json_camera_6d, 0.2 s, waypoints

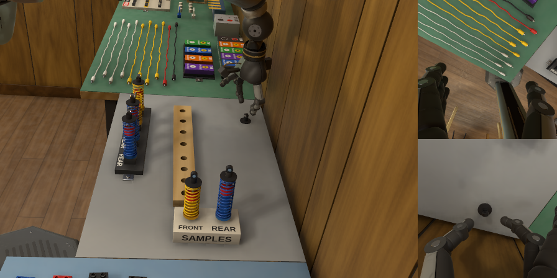R 107 -99 1201, -6 78 63, -46 -58 67, 44, tips 0 -32 145, 23 102 129, 0 30 147, -23 102 130. L -299 -464 1324, -8 83 55, 46 52 -72, 126, tips 0 76 145, 23 -74 147, 0 -74 147, -23 -74 147. Base. Camera 1451, 8 -83 -55
{"right": {"position": [0.107, -0.099, 1.201], "rotation": [-0.884, 0.254, -0.392, -0.464, -0.578, 0.671], "gripper": 0.044, "thumb": [0.000, -0.032, 0.145], "index": [0.023, 0.102, 0.129], "middle": [0.000, 0.030, 0.147], "ring": [-0.023, 0.102, 0.130]}, "left": {"position": [-0.299, -0.464, 1.324], "rotation": [0.881, -0.196, 0.430, 0.465, 0.521, -0.716], "gripper": 0.126, "thumb": [0.000, 0.076, 0.145], "index": [0.023, -0.074, 0.147], "middle": [0.000, -0.074, 0.147], "ring": [-0.023, -0.074, 0.147]}, "base": [0.000, 0.000, 0.000]}

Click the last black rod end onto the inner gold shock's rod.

{"right": {"position": [0.108, -0.094, 1.204], "rotation": [-0.884, 0.254, -0.392, -0.464, -0.578, 0.671], "gripper": 0.040, "thumb": [0.000, -0.029, 0.145], "index": [0.023, 0.102, 0.129], "middle": [0.000, 0.027, 0.147], "ring": [-0.023, 0.102, 0.130]}, "left": {"position": [-0.299, -0.464, 1.324], "rotation": [0.881, -0.196, 0.429, 0.465, 0.521, -0.716], "gripper": 0.126, "thumb": [0.000, 0.076, 0.145], "index": [0.023, -0.074, 0.147], "middle": [0.000, -0.074, 0.147], "ring": [-0.023, -0.074, 0.147]}, "base": [0.000, 0.000, 0.000]}
